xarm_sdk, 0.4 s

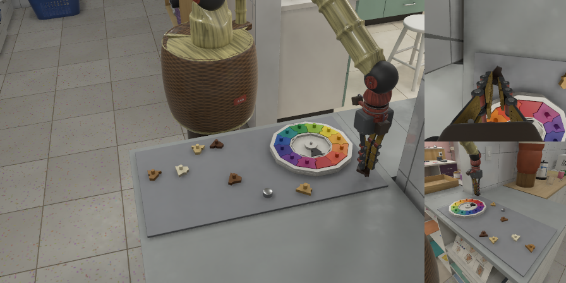R 781 10 69, 1 0 -100, -25 -97 -1, 10. Base. Camera 1355 -893 922, -67 44 -60, 58 81 -6
arm.set_servo_cartesian([780.9, 10.1, 68.9, -179.7, -0.6, -14.2])
arm.set_gripper_position(66)
base.move(0.0, 0.0, 0.0)

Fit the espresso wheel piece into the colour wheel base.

arm.set_servo_cartesian([717.8, 9.2, 96.9, -179.9, 0.0, -18.7])
arm.set_gripper_position(45)
base.move(0.2, 0.0, 0.0)
